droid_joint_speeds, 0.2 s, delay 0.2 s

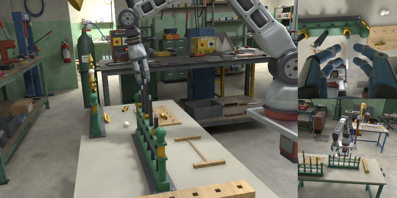R joints 17 32 83 -4 74 76, 832 -185 291, -17 -3 -99, -2 -100 3, 26, tips 18 -21 147, 18 21 146, -18 21 147, -18 -20 146. Torso joints 406. Base. Camera 1015 919 505, -18 -95 -26, -98 20 -5

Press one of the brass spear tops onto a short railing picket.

[0.00, 0.00, 0.00, 0.00, 0.00, 0.00, 0.79, 0.000, 0.000, 0.000, 0.000, 0.000, 0.000, 0.000, 0.000, 0.000, 0.000, 0.000, 0.000, 0.000, 0.000, -0.155, 0.01]
